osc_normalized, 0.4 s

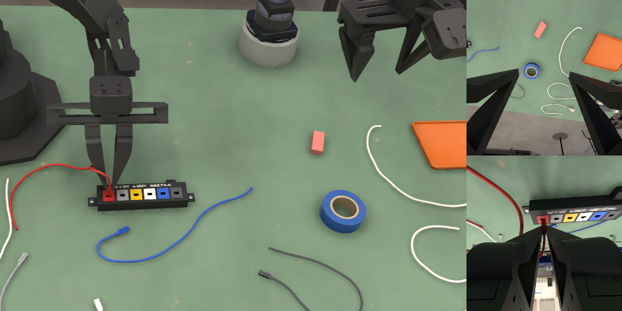R 259 -348 842, 61 -13 -78, 21 98 0, 5. L 288 -5 995, 4 2 -100, 1 100 2, 66. Camera 808 -504 1528, -59 35 -73, 37 92 15

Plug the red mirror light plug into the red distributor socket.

[-0.004, -0.004, -0.020, -0.006, -0.003, 0.002, 1.00, 0.000, 0.000, 0.000, 0.000, 0.000, 0.000, -1.00]
